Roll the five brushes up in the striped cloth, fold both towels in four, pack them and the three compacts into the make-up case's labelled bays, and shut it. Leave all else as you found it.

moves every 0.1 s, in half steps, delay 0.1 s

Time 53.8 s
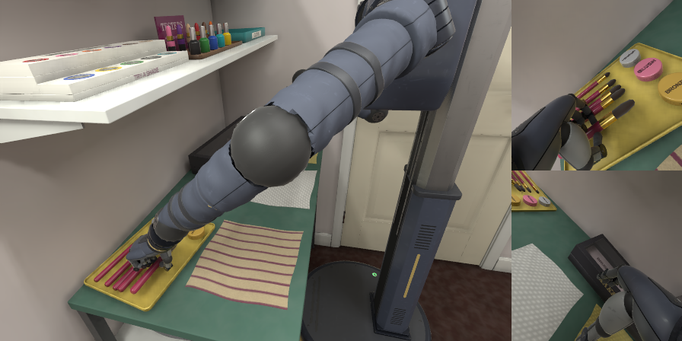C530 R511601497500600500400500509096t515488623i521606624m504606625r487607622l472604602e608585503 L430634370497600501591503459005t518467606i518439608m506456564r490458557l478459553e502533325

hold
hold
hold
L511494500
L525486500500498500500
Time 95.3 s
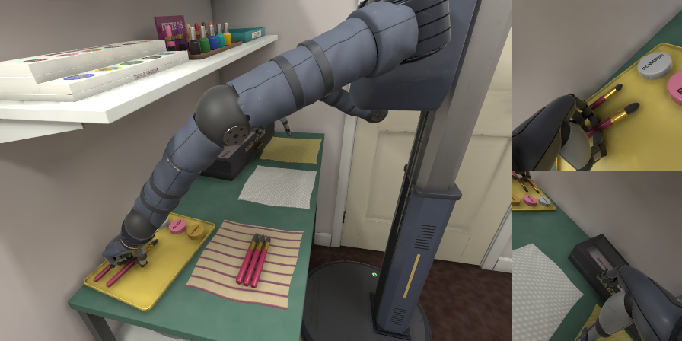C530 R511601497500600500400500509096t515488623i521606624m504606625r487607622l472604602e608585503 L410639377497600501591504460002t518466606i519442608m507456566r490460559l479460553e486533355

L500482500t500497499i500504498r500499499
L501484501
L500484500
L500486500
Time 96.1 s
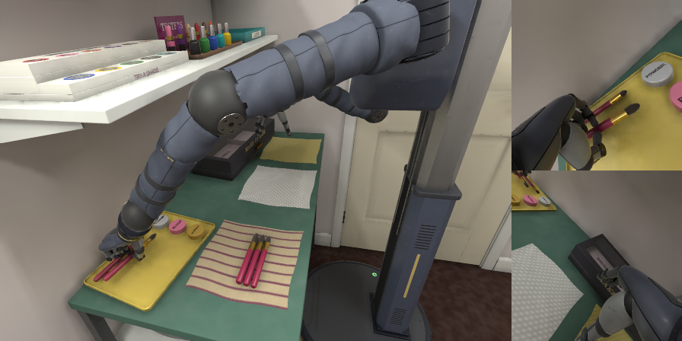C530 R511601497500600500400500509096t515488623i521606624m504606625r487607622l472604602e608585503 L410633377496600501591504460002t517466606i518442608m507455565r490459558l479459552e485527352

hold
hold
L514498497500498500500
L531496494
L545492491501496501500
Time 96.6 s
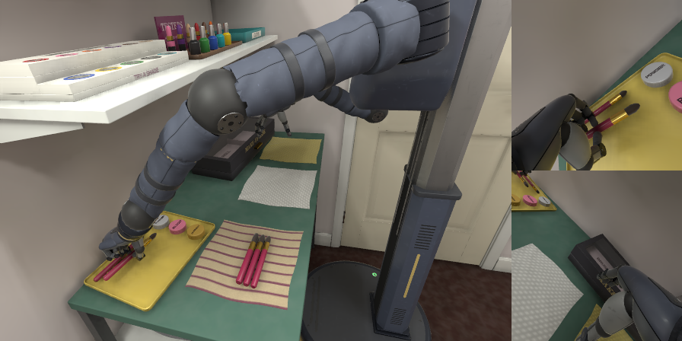C530 R511601497500600500400500509096t515488623i521606624m504606625r487607622l472604602e608585503 L412633377497600501592504461002t517466606i518442608m507455565r490459558l479459552e486526347

L557490491501496501500
L559490491501496501500
L559494494
L559498497501498501500
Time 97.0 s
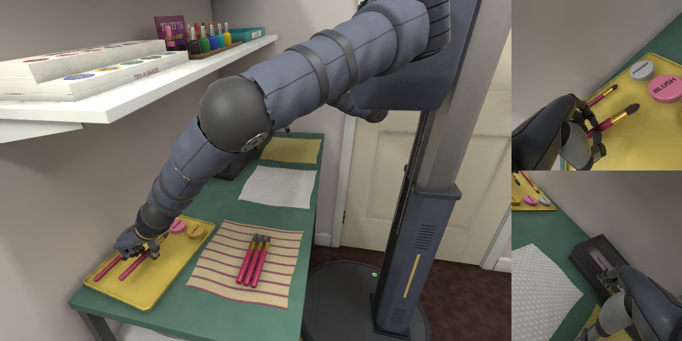C530 R511601496500600500400500509096t515488623i521606624m504606625r487607622l472604602e608585503 L422631375496600502593505463002t517466606i518442608m507455565r490459558l479459552e493527334

L558498498500498503500
L559498500500496503500
L561498501
L561500501501498501500e531502469
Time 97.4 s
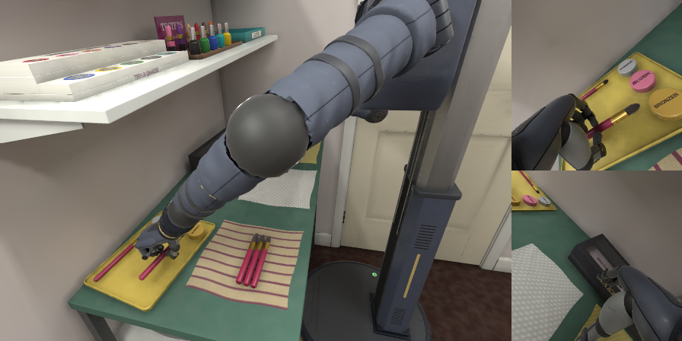C530 R511601497500600500400500509096t515488623i521606624m504606625r487607622l472604602e608585503 L434630375494600501593506465002t517466606i518442608m507455565r490459558l479459552e502530323

L561500504
L562500505500498500500
L562500505500498500500
L561500507501498501500
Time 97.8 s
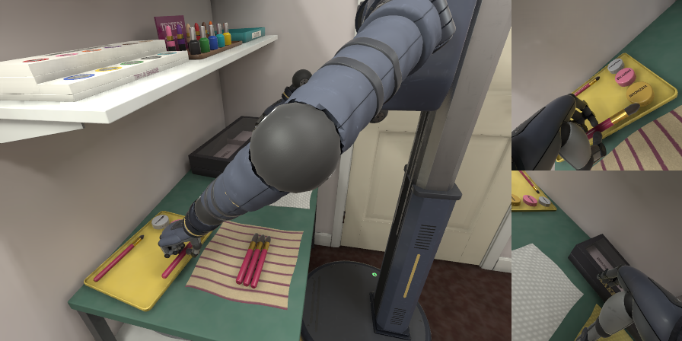C530 R511601497500600500400500509096t515488623i521606624m504606625r487607622l472604602e608585503 L448630376493600502594507466002t517466606i518442608m507455565r490459558l479459552e509531317

L559500505501498501500
L559500505
L562502505500498500500
L561500504
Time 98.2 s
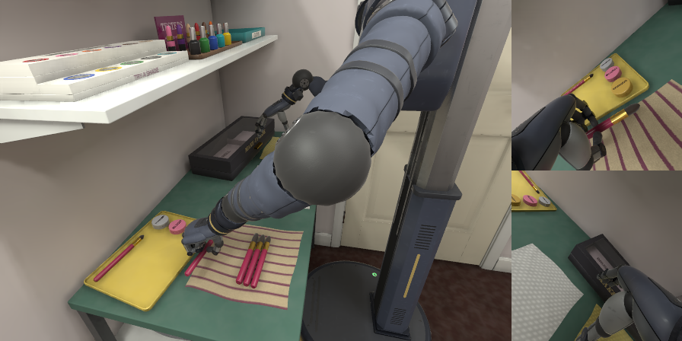C530 R511601497500600500400500509096t515488623i521606624m504606625r487607622l472604602e608585503 L461630377492600502594508468002t517466606i518442608m507455565r490459558l479459552e515532312

L561500504500498500500
L561500504500498500500e516498490
L561502501501496499500e514498491
L566506498e517502491
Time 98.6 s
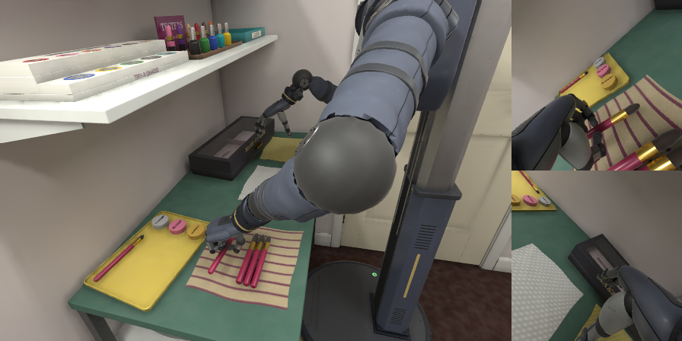C530 R511601497500600500400500509096t515488623i521606624m504606625r487607622l472604602e608585503 L474630377491600502595509469002t517466606i518442608m507455565r490459558l479459552e519532309

L569510498500498500500e517506491
L555514498
L533518498500498500500
L514520500
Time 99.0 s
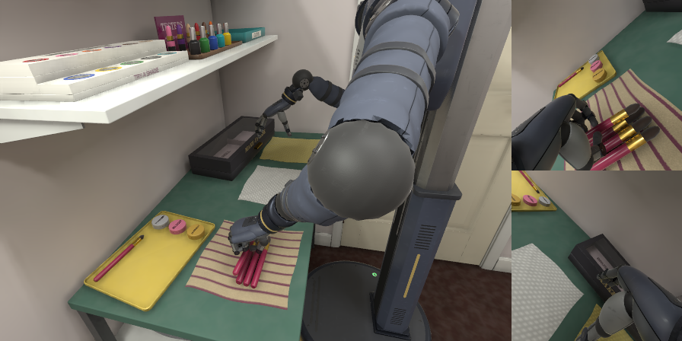C530 R511601497500600500400500509096t515488623i521606624m504606625r487607622l472604602e608585503 L488632377491600502595509471002t517466606i518442608m507455565r490459558l479459552e522534308

L504520501
L500514500
L500504500
hold
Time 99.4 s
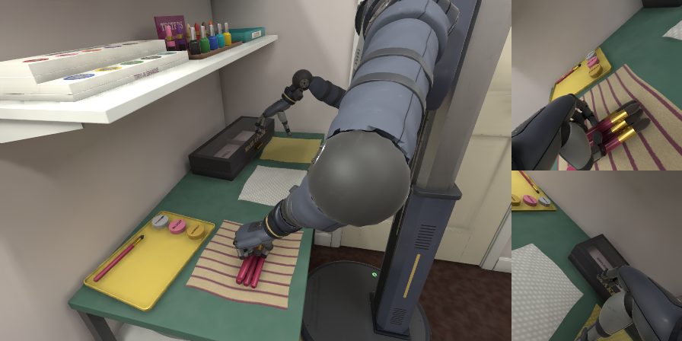C530 R511601497500600500400500509096t515488623i521606624m504606625r487607622l472604602e608585503 L489636377492600502595509472002t517466606i518442608m507455565r490459558l479459552e522536309

hold
L499502501t502496499r500499499
L497504500
hold
L500500500
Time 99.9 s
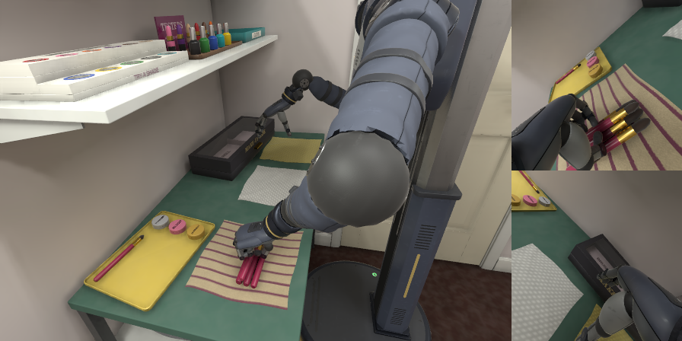C530 R511601497500600500400500509096t515488623i521606624m504606625r487607622l472604602e608585503 L489636377492600502595509472002t518466606i518442608m507455565r490458557l479459552e522536309

hold
hold
Lt500497499
Lt500499499i500501499
Lt500501500i500499500
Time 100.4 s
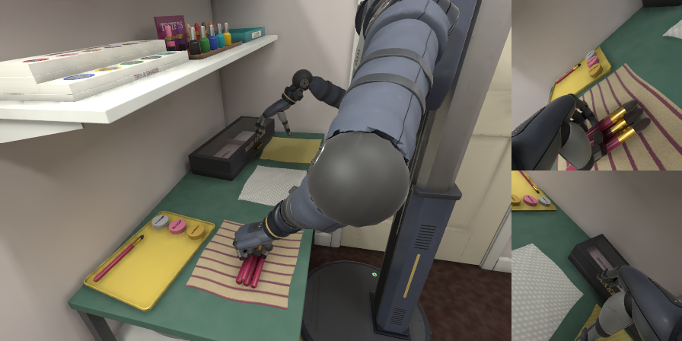C530 R511601497500600500400500509096t515488623i521606624m504606625r487607622l472604602e608585503 L489636377492600502595509472002t519466607i518442608m507455565r490458557l479459552e522536309

Lt500502500i500498500
Lt500503500i499497500
Lt500504500i499496500
Lt500502500m500501504r500502502l500501502
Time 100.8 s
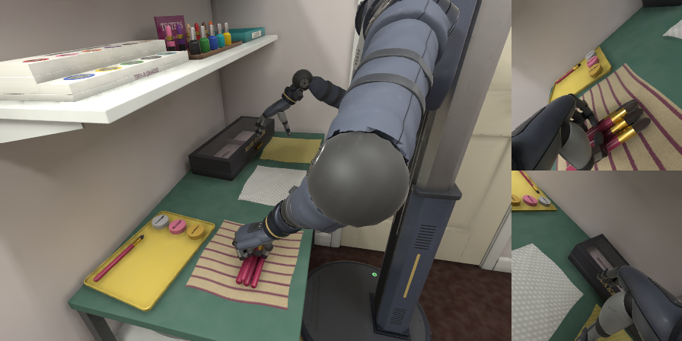C530 R511601497500600500400500509096t515488623i521606624m504606625r487607622l472604602e608585503 L489636377492600502595509472005t519468607i518440608m507455565r490458557l479459552e522536309

Lt499501500m500500506r500501504l500501504
Li500499500m499500506l500501503
Li500499500m499500505r500500502
Lm500501504r500500502l500500502
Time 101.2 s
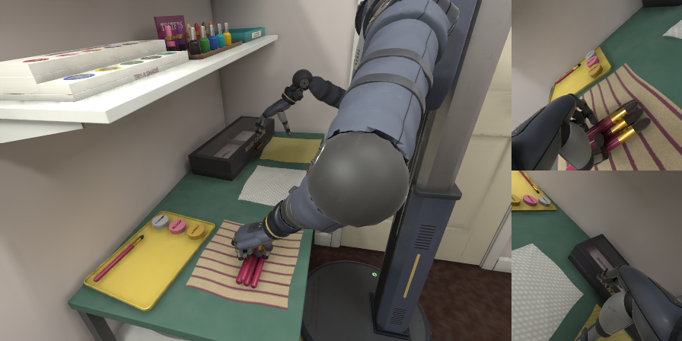C530 R511601497500600500400500509096t515488623i521606624m504606625r487607622l472604602e608585503 L489636377492600502595509472009t518470606i518437608m507456570r490459561l478460555e522536309

Lm500500502
Lm500500502r500500502
L500498500r500500502l500500502
L500484500
L500464500r500500502
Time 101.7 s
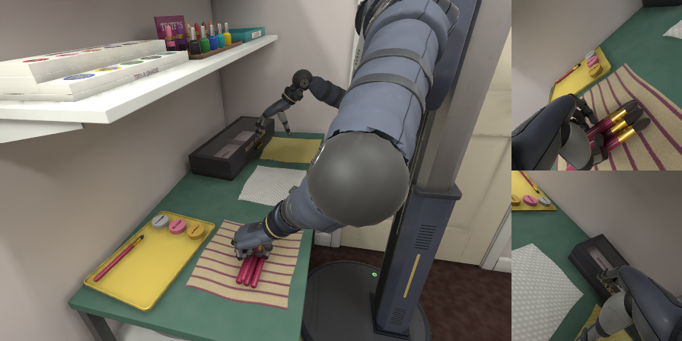C530 R511601497500600500400500509096t515488623i521606624m504606625r487607622l472604602e608585503 L489636377492600502595509472009t518470606i518436608m506457574r490459564l478460558e522536309

L492458500l501500501
L482466499501502501500
L460476497501502504500r500501501
L438480497501502504500l500501501
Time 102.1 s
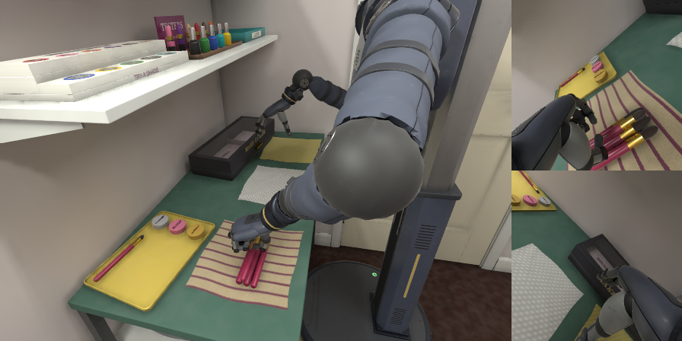C530 R511601497500600500400500509096t515488623i521606624m504606625r487607622l472604602e608585503 L487629377491600503595509471009t518470606i518436608m506457574r490459565l479460559e523532307

L418484498501504507500
L407488495503504508500
L401490495504504510500e475498514
L401492498504504510500
